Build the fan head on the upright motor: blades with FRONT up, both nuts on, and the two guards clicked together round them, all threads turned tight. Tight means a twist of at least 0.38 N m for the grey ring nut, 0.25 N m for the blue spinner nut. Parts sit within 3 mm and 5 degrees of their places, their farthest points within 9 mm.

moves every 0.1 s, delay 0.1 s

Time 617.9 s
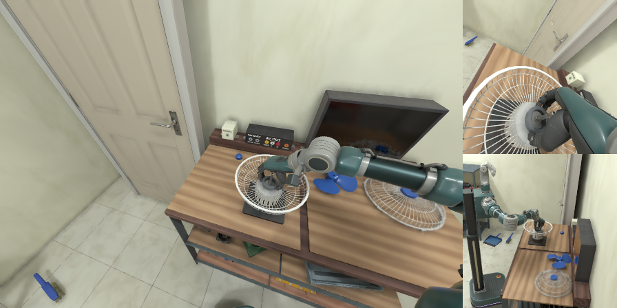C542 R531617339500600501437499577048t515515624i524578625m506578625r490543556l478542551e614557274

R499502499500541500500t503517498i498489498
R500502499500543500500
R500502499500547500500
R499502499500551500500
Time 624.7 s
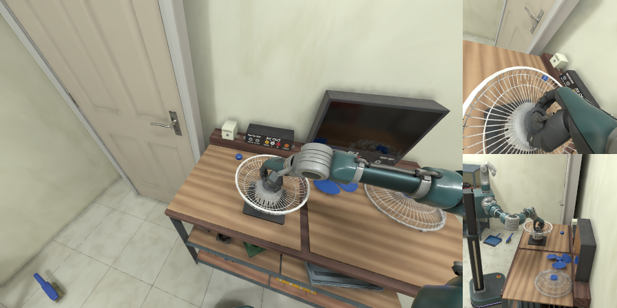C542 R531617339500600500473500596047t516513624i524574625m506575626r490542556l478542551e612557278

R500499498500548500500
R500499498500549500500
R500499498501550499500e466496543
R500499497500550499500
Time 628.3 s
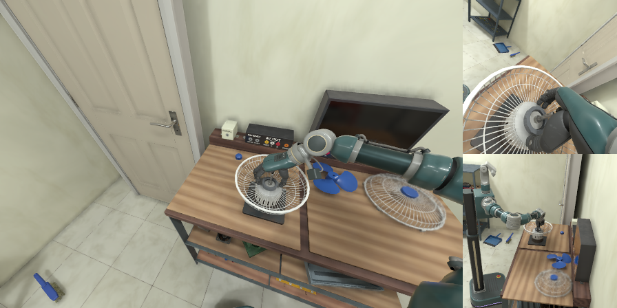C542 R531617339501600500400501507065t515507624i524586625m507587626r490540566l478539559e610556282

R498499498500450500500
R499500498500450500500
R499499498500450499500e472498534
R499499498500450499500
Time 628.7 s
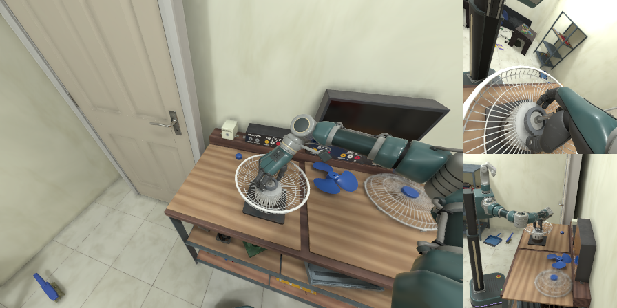C542 R531617338500600500422500437065t515507624i524586625m507587626r490540566l478539559e600557295

R500499498500451499500t500502500i500498500m500498500
R500500499500458499500t500505500i500495500m500495500e474497523
R500500499500467499500i500495500m500495500
R500499499501481499500t500505500i500495500m500495500
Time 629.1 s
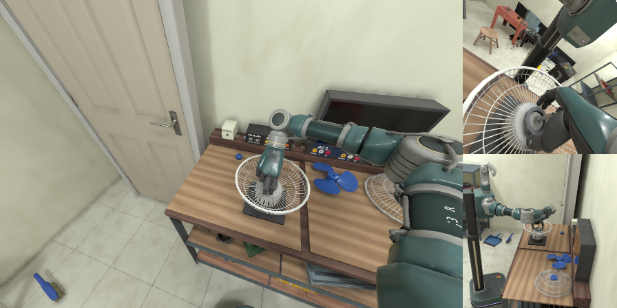C542 R532617338499600500474500403057t515511624i524582625m507583626r490540566l478539559e589556305

R500499498501493499500t500504500i500495500m500495500
R500499498500499499500t500499500i500495500m500495500
Ri500495500m500494500
Ri500495500m500494500
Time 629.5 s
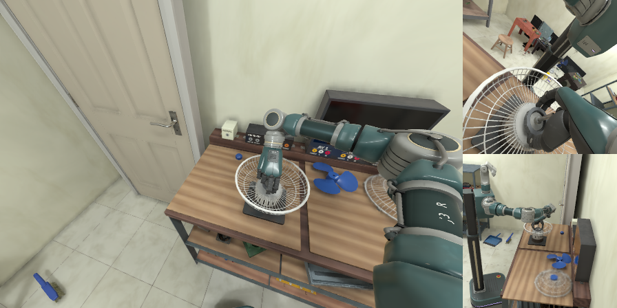C542 R532617338500600500480500402052t515510624i524577625m507577626r490540566l478539559e588556306

R499500499501502500500i500495500m500498500
R499500500501511500500t500503500i500499500m500498499
R499500500500524500500t500510499i499497499m500495498r500500499l501500499
R499500500500537500500t501516499i499493499m499492498r500500497l501500497
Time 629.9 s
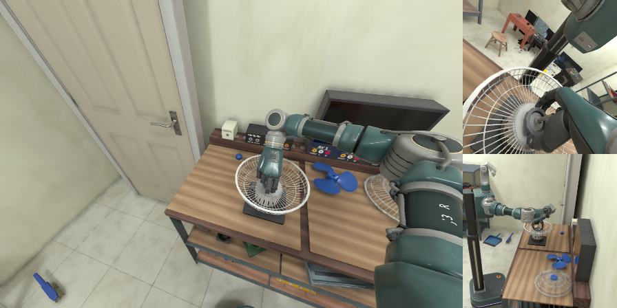C542 R532617338500600500463500407049t515511624i524575625m507576626r490540566l479539559e591557304

R499500500500545500500t501518498i499491498m499490497e526500476
R499500500501549500500t501518498i499489498m499488497r500500497l501500497
R499500500501550501500r500500497l501501497
R499500500501550501500
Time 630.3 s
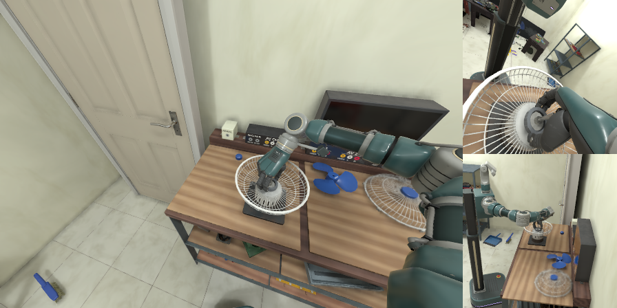C542 R531617338501600500412501453047t515513624i524574625m506575625r490540562l479539555e603558292

R500500501501550501500r500500497l500500498e524498465
R500500501501549501500l500500498
R500500500501547500500r500501497l500500498
R500500500500543500500
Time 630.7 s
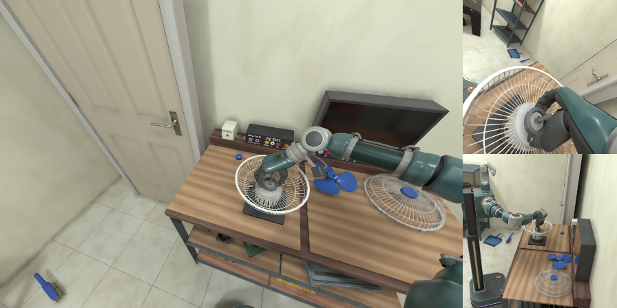C542 R531618339501600500403501524047t515513624i524574625m506575625r490540559l479540553e612557279

R500500500500540501500
R501500500501538501500m500489497r500501498l500501499
R501500499501537500500
R500500499500537499500
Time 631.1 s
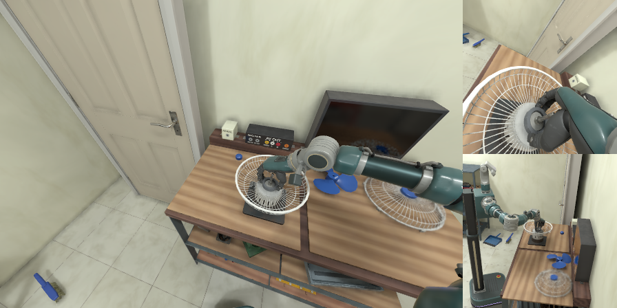C542 R531618339500600500432500573047t515513624i525574625m506575626r490542556l479540551e614558274

R500500499500539500500r499501499l500501499
R501500499501542500500
R500500498501545500500e487497525
R500500498500548500500
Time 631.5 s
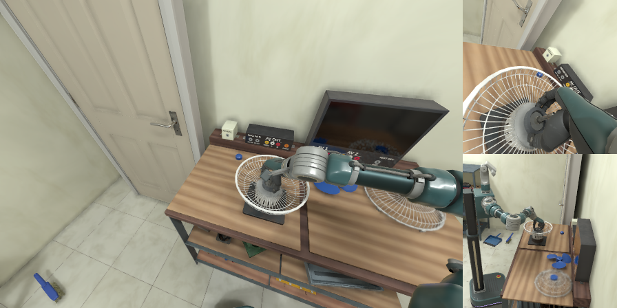C542 R531617340500600500487500599047t515513624i525574625m507575626r490543556l478541551e610557281

R500500498500550499500
R500500498500550499500e468495543
R500500498500550500500
R500500497500550500500e464498535
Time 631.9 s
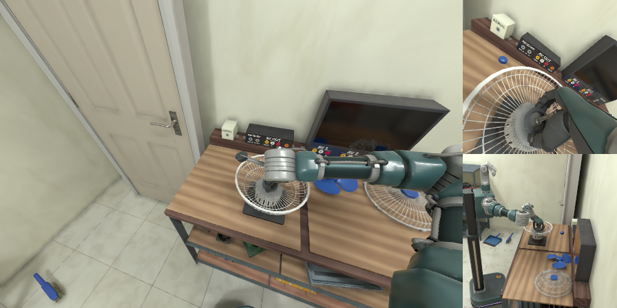C542 R532618339499600501558500581047t515513624i525574625m507575626r490543556l478541551e597556298

R499500497500548500500e464487530
R499500497500541499500e470475522
R499499497500531499500e477476514
R499499497499517500500
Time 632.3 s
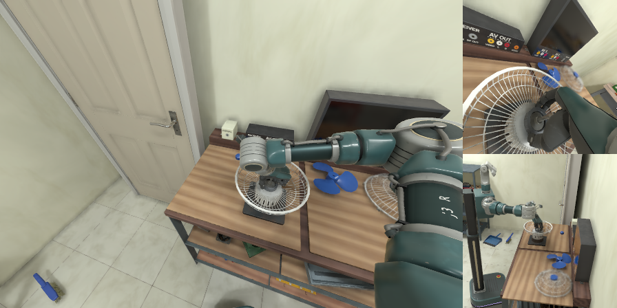C542 R532617339500600501594499533047t515513624i525574625m507575626r490543556l478541551e584548308

hold
R498499498500501500500
hold
hold
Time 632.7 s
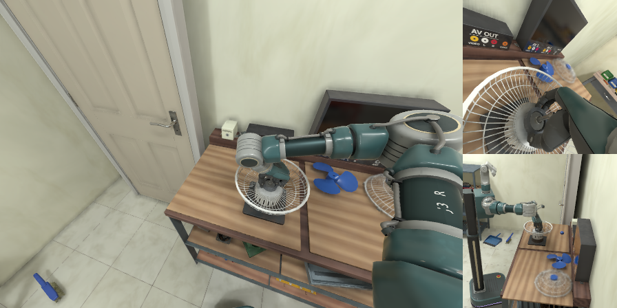C542 R532617339500600501596499528047t515513624i525574625m507575626r490543556l478541551e583547309

R498499498500499500500t501512499i498493499m500492498e500493499
R498499498500498500500t500504500i500498500m500498500e499491499
Rt500499500i500501500m500501500e499492499
Rt500499500i500501500m500501500
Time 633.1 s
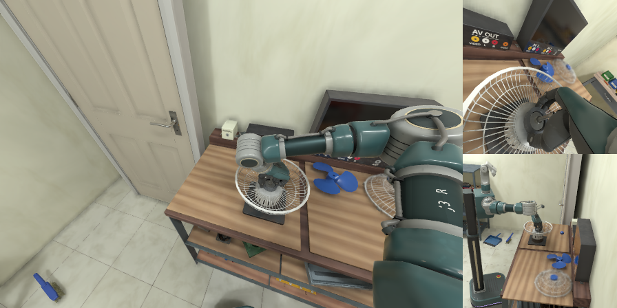C542 R532617339501600501596499529049t515512625i525576626m507577626r490543556l478541551e582545309

R498500499500498500500t500498500i500501500m500501500e500495499
R499500499500496500500t500497500i500501500m500502500
R499499499500486500500t500494500i500508500m500508500r500499502l500499501
R499499500500475500500i499511499m500510499r500499504l500499503
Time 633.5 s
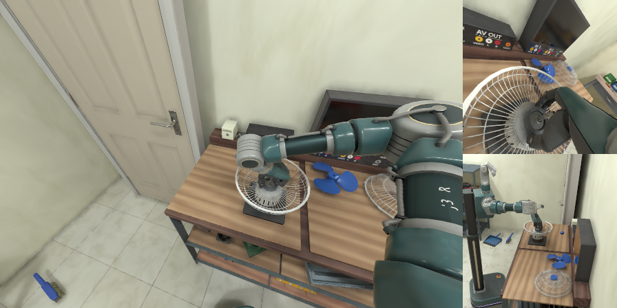C542 R532617339500600501592499539056t515509625i525579626m507581626r490542556l478541551e583543308

R499500499500463500500t500498500i499508500m500507499r500498507l501498506
R499500499500454500500i499503500m500502500r500499506
R499499499500451500500r500500504l500500502
R499499499500450499500m500499500r500500502l500500502
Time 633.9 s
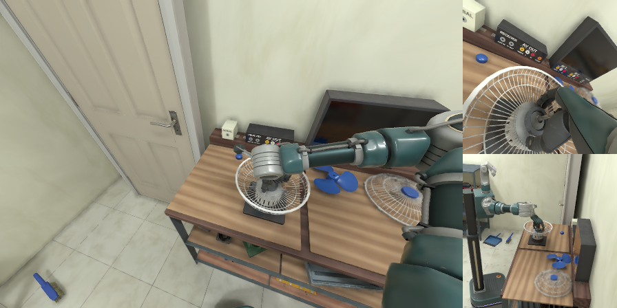C542 R532617339500600500551500586066t515507625i524587625m507587626r490541563l478539556e596544298

R498500499500450499500r500500502e538510458
R498500499500450500500r500500502
R498499499500453501500r500500502l501500502
R499499499500456501500e521509467
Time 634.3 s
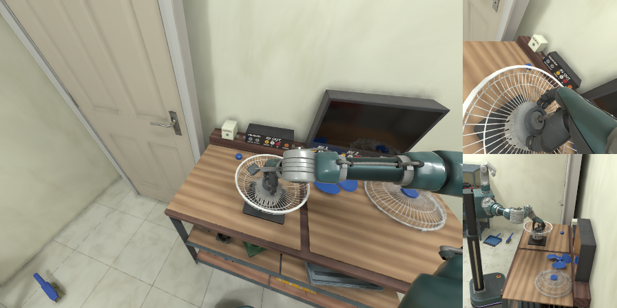C542 R531617339501600500480501598065t515507625i524587626m507586625r490541565l478539558e609549281

R499499499500459501500
R499499499501463501500
R499500499501465500500
R499499500500466500500e502506498
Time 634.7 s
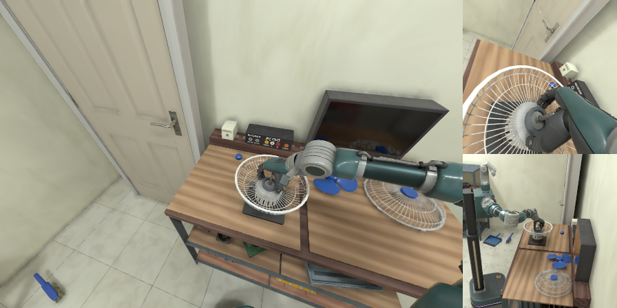C542 R531618339501600500429500571065t515507625i524587626m507586625r490541566l479539559e613551275

R499499500500466500500e500512503
R499499498500465500500
R500500498500460500500e494514515
R499500498500455500500
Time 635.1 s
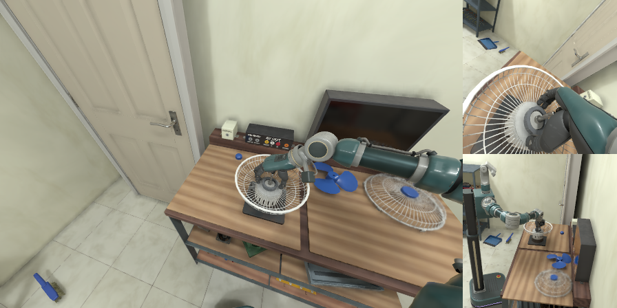C542 R531618339501600500403501524065t515507625i524587626m507586625r490541566l479539559e611556279

R499501497500452500500
R498498498501450500500
R498499498500450499500
R499499498500450499500e471499535
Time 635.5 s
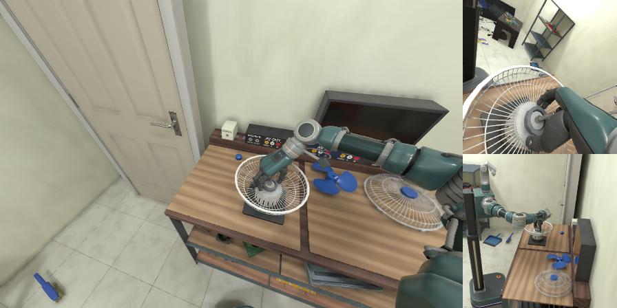C542 R531618339500600500412500453065t515507625i524587626m507586625r490541566l479539559e603559292

R500499498500450499500
R500499498500451499500t500501500i500499500m500498500e469496530
R500500498500457499500t500504500i500495500m500495500e472491524
R500499499500465499500
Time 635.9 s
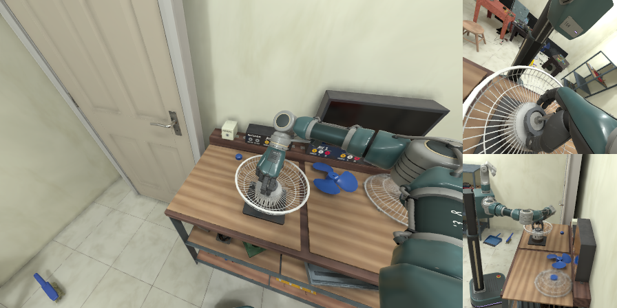C542 R531617338499600500464500407062t515508625i524585626m507584625r490541566l479539559e591555304

R500498499501479499500t500504500i500495500m500495500
R500499499501492499500t500504500i500495500m500495500
Rt500504500i500495500m500495500
Rt500499500i500495500m500495500
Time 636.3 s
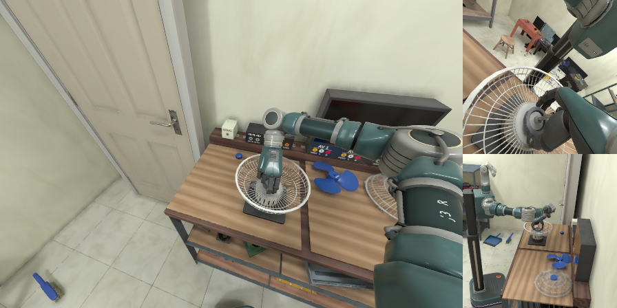C542 R532616338500600501483501401052t515511625i524579626m507578625r490541566l479539559e587554307

Ri500495500m500495500
R499500499500501500500i500495500m499500500
R499500499500511500500t500503500i500499500m500498500
R499500500500523500500t500510499i499497499m500496498r500500498l500500499
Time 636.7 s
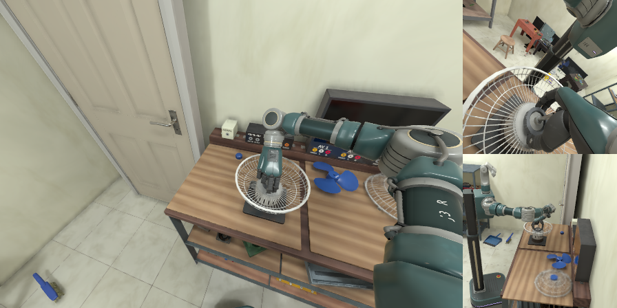C542 R532616338500600500476500403051t515510625i524575626m506577626r490541566l479539559e589554306

R499500500501535500500t501516499i499493499m500492498r500500497l500500497e520502484
R498500499501545500500t501518498i499491498m499490497
R498500499500550501500i499489498m499488497r500500497l501501497e531501469
R499499500500551501500t501517497r500500497l501501498
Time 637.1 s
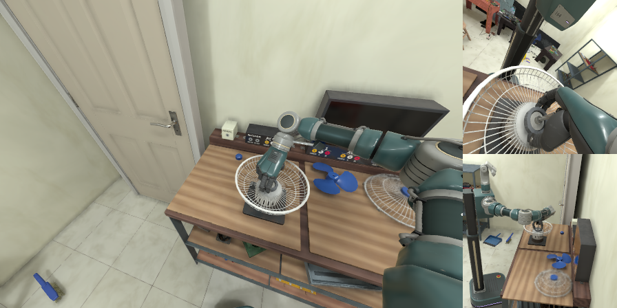C542 R531617338501600500424501435047t515513625i524575625m506576625r490540563l479540556e599556296

R499499500501550501500l501501498
R499500500501550501500r500500497l500500498e526499464
R500499500501548501500
R500499500501545500500r500501497l500500498
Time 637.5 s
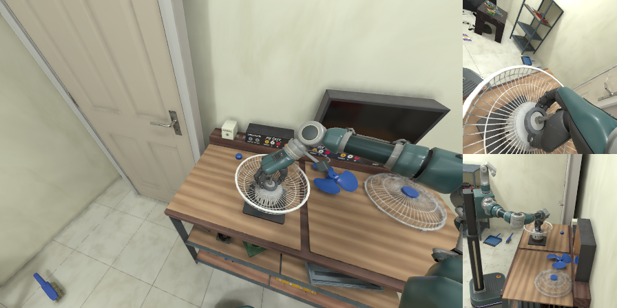C542 R531618339500600500400500504047t515513624i524575625m506576625r490540560l479540554e610556282

R500499500501542500500
R500499500501539501500
R500499500501537500500t502517498r500501498l500501499
R500499500500536500500
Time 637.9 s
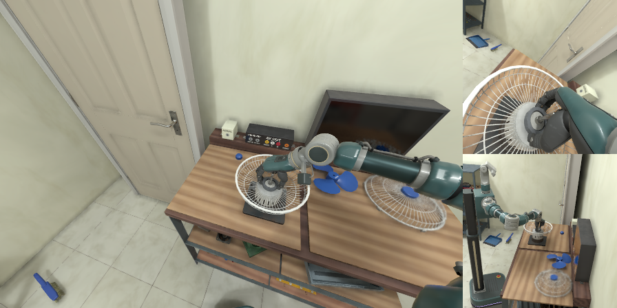C542 R531618339500600500420500559047t515513624i524575625m506576625r490541557l479541552e614556274

R500500499500537500500
R500499499500538500500
R500499499500540500500
R500500499501543500500
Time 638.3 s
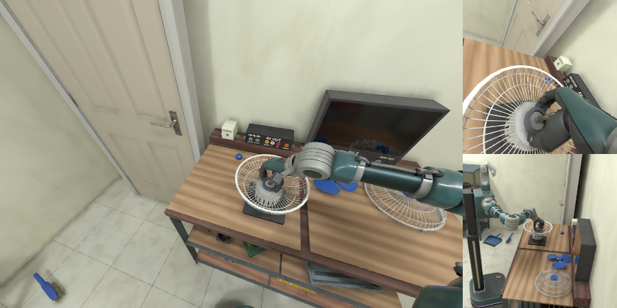C542 R531618339500600500464500593047t516513624i524575625m506576625r490542556l478541551e613557277

R500499498501546499500e482493532
R500499498500549499500
R500500499500550500500
R500499498500550500500e464498541
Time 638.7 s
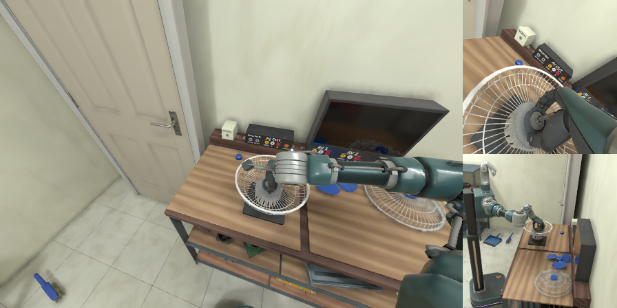C542 R532618339500600500534500594047t516513624i524575625m506576625r490542556l478541551e602555292

R500499498500551500500
R499500498500551500500e463495533
R499499497500544500500e467484525
R499499497500535499500e473476517
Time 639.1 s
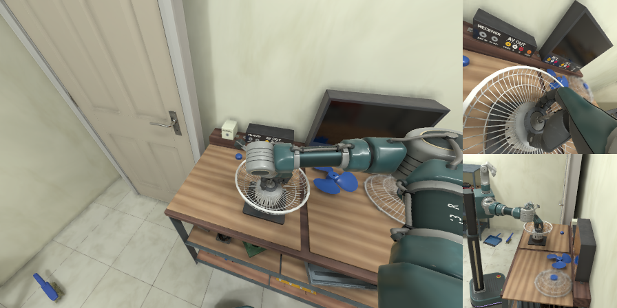C542 R532618339500600501588500548047t516513624i524575625m506576625r490542556l478541551e587552306

R499499498500523499500e482482510
Rt500518498r500501499l500501499
hold
hold
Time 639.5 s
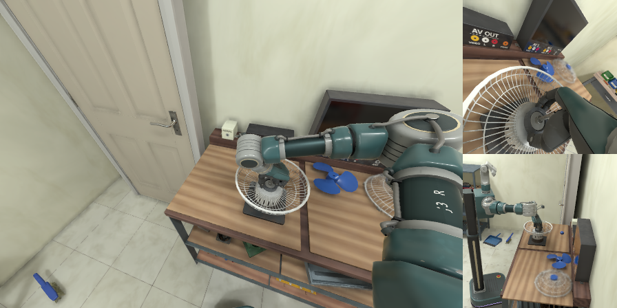C542 R532618339501600501596499529047t516513624i524575625m506576625r490543556l478542551e583547309

R498499498t500512499i499494499m500493498e499496500
R498499498500499500500t500503500i500499500m500498500e500492499
Rt500499500i500501500m500501500e499492499
R498499498500499500500t500498500i500501500m500501500
R499499499500499500500t500498500i500501500m500501500
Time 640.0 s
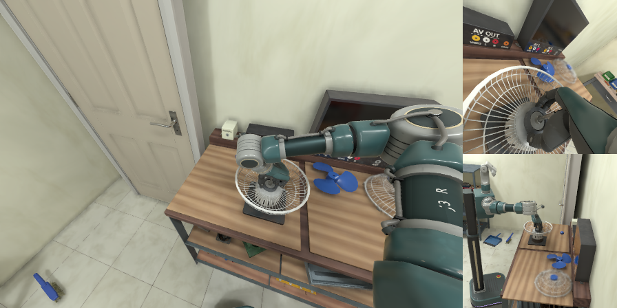C542 R532618339500600501595500530050t516512624i524577625m506578626r490543556l478542550e582544309

R499499499500496500500t500497500i500502500m500502500
R499499499500486500500t500494500i500508500m500508500r500498502l500499501e508496494
R499500499500474500500i499509500m500509499r500499504l501498505
R499500499500462500500t499498500m500506499r500497505l500498503
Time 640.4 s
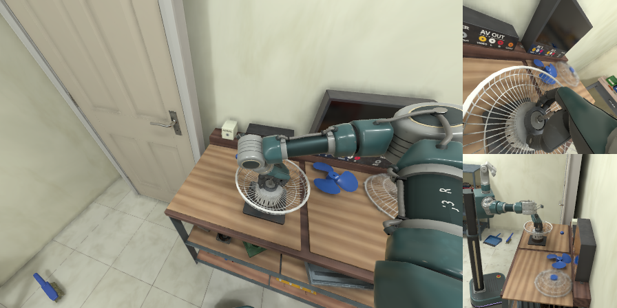C542 R532618339500600500590500544060t516508625i524582626m506583626r490542557l478542551e585543306

R499500499500454499500r500499506l501498505
R499499499500451499500l500500503
R499499499500450500500r500501503l500500503
R498499499500449500500r500500502l500500502e538511457
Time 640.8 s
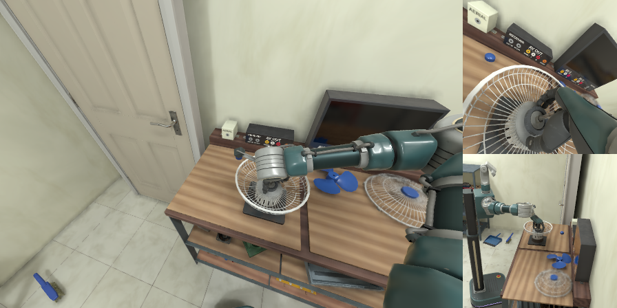C542 R532618339501600500542500591065t515507624i524587625m506587625r490540563l478540557e600546293

R498500499501450500500r500500502
R498499499501454501500l500500501
R499499499500458501500r500500501l501500501
R499499500500461500500e511504479
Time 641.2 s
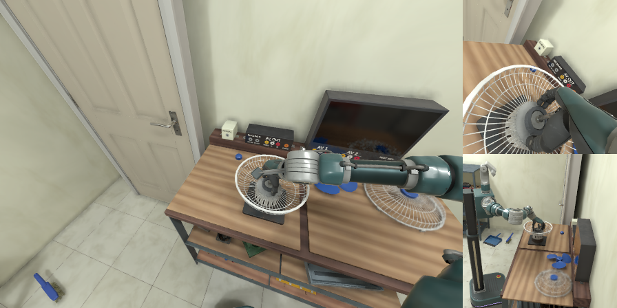C542 R531618339501600500471500596065t515507624i524587625m506587625r490540565l478540558e611551278

R499500500500464500500
R499499499500466501500
R500499499500466500500l500500501
R500499499501465500500e500508502
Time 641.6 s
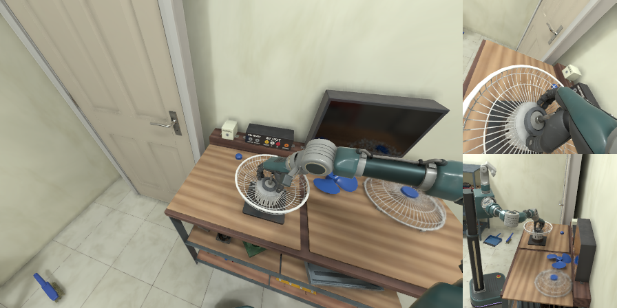C542 R531618339501600500426501567065t515507624i524587625m506587625r490540566l479539559e613550275

R499500499500465500500e498515508
R499500498500462500500
R498500497500456500500
R498499497500452500500
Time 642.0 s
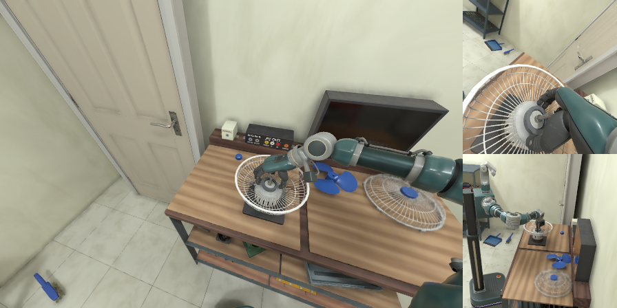C542 R531619339501600500402500517065t515507624i524587625m506587625r490540566l479539560e610555281

R498499498500450499500
R499499498500449499500
R499500498500449500500
R500500498500449500500e469498533
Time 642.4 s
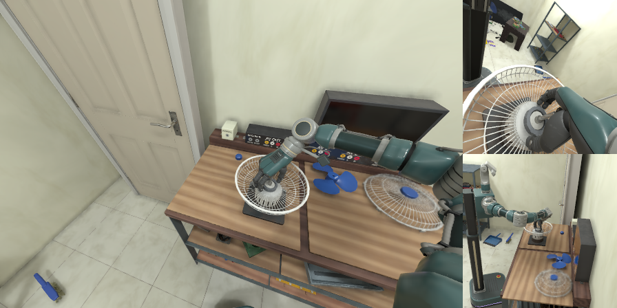C542 R531618338500600501416500445065t515507624i524587625m506587625r490540566l479539560e599557296

R500499498500449499500
R500498498500454498500t500505500i500495500m500495500e470494526
R500499498500462498500
R500500499501474499500m500495500
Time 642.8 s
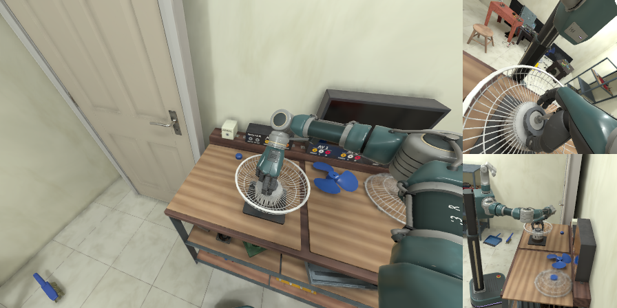C542 R532618338500600500472500404061t515509625i524584625m506584625r490540566l479539560e588554306

R500500499500488499500t500504500i500495500m500495500
Rt500499500i500495500m500495500
Ri500495500m500495500
Ri500495500m500495500
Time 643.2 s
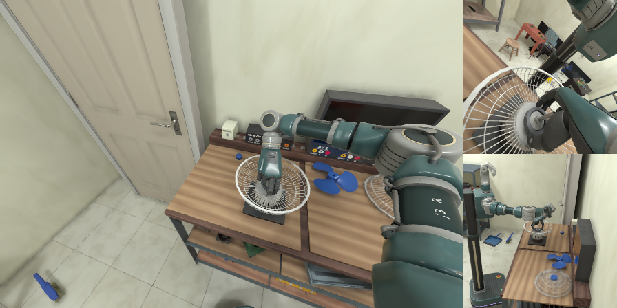C542 R532618338500600500489500401053t515511625i523578625m506578625r490540566l479539560e586554308

Ri500495500m500495500
R499500499501507500500i500498500m500501500e504499497
R499500499501519500500t500507499i500497499m500498499l500500499
R499500500500533500500t501514499i499494499m500495499r500500497l500500497e518501486
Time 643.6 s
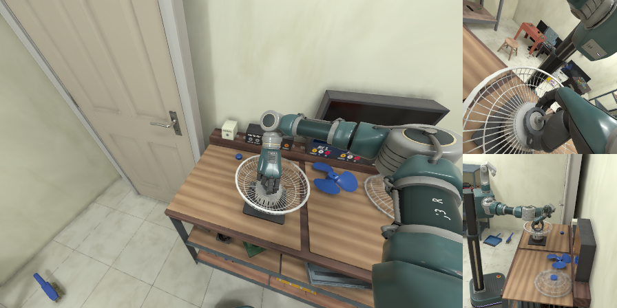C542 R532618338501600501481501402052t515510625i524576626m506577625r490540566l479539560e588554306

R499500500500544501500t501518498i499491499m500491498
R499500499501549501500i499491499r500500497e531500471
R499500499501550501500t501517498i499489498m500489497r500500497l501501498
R499500500500551500500l501501498
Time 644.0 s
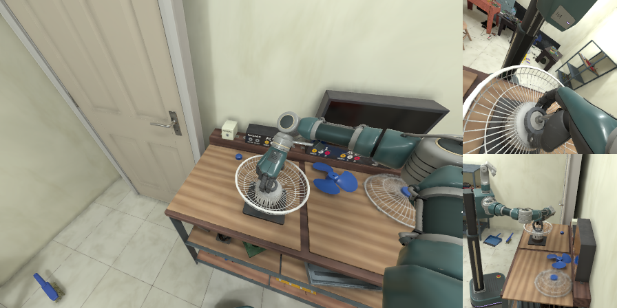C542 R531618338501600501425501434048t514513624i524575626m506576625r491540562l479540557e600554295

R499500500500551500500r500500497l501501498
R500500500501550501500r499500497l500500498e525499464
R500500500501548501500
R500500500501545500500t502518498r500501497l500500498
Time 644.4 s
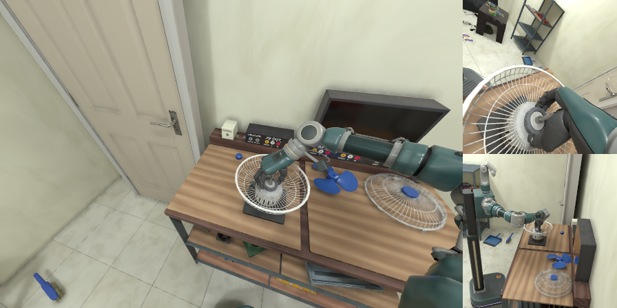C542 R531618339501600500400501503047t514513624i525575625m507576625r490540559l479541554e610554281

R500500500501541500500
R500500500501537501500t503517498l500501498
R500500499501535500500
R500500499500536500500m499490498r499501499
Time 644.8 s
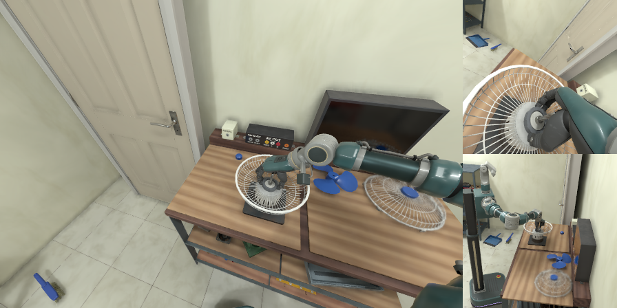C542 R531618339500600500419500559047t515513624i525575625m507576625r491541557l479541552e614555275

R500500499500537500500
R500500498500538500500
R500500499501540500500
R500500499501543500500e486495525
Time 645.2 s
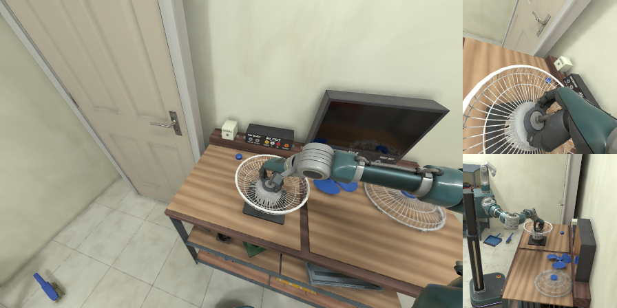C542 R531618339500600500463500593047t516513624i525575625m506576625r490542556l478542551e612555278

R500500498500548500500
R500500498500551500500
R499500498500551500500e466494543
R499500498500551500500t500518497m500490497r500501500
